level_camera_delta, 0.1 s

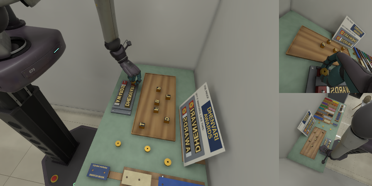R -26 559 613, -1 100 0, 85 1 -53, 20, tips 13 28 124, 25 61 125, 7 66 127, -11 43 56, -22 42 51. Base. Camera 610, 1 73 68, 100 -1 0

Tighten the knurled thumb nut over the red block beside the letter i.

R500490498500500500503t500497499i499502500m500503499r500500500l500500500 B500500500
